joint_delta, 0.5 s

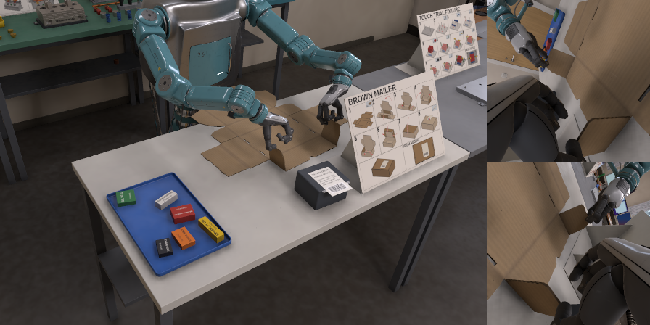R joints 76 16 -37 54 73 -69 -77, 709 -127 74, 43 5 -90, 7 99 8, 20, tips 15 22 105, 17 70 107, 6 43 74. L joints 76 10 -26 50 65 -76 -84, 708 115 74, 43 -8 -90, 1 100 -8, 20, tips 15 -22 105, 17 -71 107, 6 -44 74. Torso joints 219. Base. Camera 1520 -1017 905, -59 54 -60, 64 77 6

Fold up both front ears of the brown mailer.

R456445436588271610841489t502508500i501491498m500500495 L494430476460466561517489t502494500i501508498m500500495 B500500500
